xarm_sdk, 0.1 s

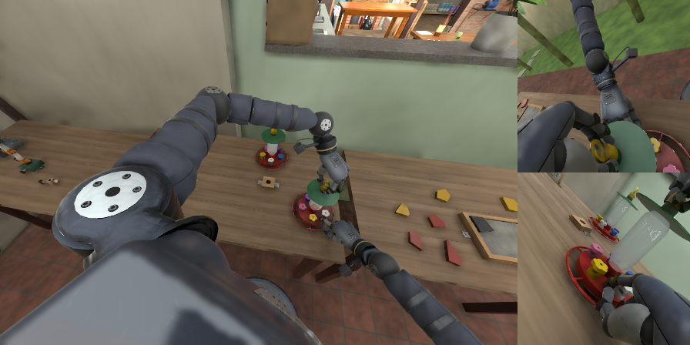R 470 -7 808, 14 27 -95, 46 83 31, 0, tips 33 78 94, 29 110 121, 5 40 64, -10 38 58, -22 37 54. L 511 95 998, 0 0 -100, 22 97 0, 17, tips 15 -31 124, 24 -61 125, 6 -64 125, -10 -43 56, -22 -42 51. Base. Head 41 52. Camera 104 50 1507, 47 41 -79, 66 -75 0
right.set_servo_cartesian([470.2, -7.0, 807.7, 162.1, -0.3, 150.9])
right.set_gripper_position(0)
right.move_thumb(32.9, 78.0, 94.0)
right.move_index(28.6, 110.0, 121.1)
right.move_middle(5.2, 39.9, 63.9)
right.move_ring(-10.0, 37.9, 58.4)
right.move_little(-22.2, 37.3, 54.4)
left.set_servo_cartesian([511.4, 95.5, 997.5, -180.0, 0.2, 167.1])
left.set_gripper_position(147)
left.move_thumb(15.5, -30.9, 123.8)
left.move_index(24.2, -61.4, 125.0)
left.move_middle(6.0, -63.7, 125.1)
left.move_ring(-9.7, -43.0, 55.8)
left.move_little(-21.7, -41.5, 50.8)
base.move(0.0, 0.0, 0.0)
head.move(41.2, 51.9)

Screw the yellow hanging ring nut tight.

right.set_servo_cartesian([468.3, -11.8, 795.3, 164.9, -0.2, 151.0])
right.move_thumb(33.1, 78.1, 94.3)
right.move_index(27.1, 92.4, 125.6)
right.move_middle(5.2, 39.9, 63.8)
right.move_ring(-10.0, 37.9, 58.3)
right.move_little(-21.6, 37.3, 54.9)
left.set_servo_cartesian([512.6, 95.1, 997.4, -180.3, 0.1, 139.7])
left.set_gripper_position(14)
left.move_thumb(14.7, -45.9, 119.0)
left.move_index(22.9, -54.9, 122.9)
left.move_middle(5.8, -56.0, 122.1)
left.move_ring(-10.2, -42.6, 55.9)
left.move_little(-21.3, -41.5, 50.8)
head.move(41.1, 51.9)
